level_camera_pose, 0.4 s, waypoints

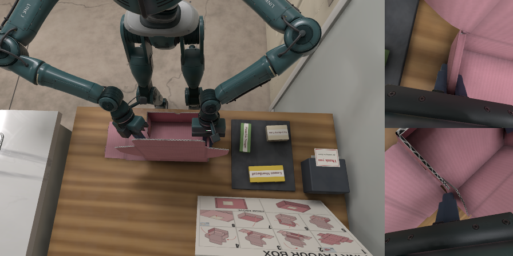R -194 870 239, 34 83 -44, 83 -48 -28, 0. L 32 897 235, -1 90 -44, -100 0 3, 8. Base. Camera 920, -2 95 32, 100 3 0
R451717310534583456583452472000 L508724309499590456400500503008 B500500500

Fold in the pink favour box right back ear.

R459717306510588453597481485000 L508725309499589455400500503000
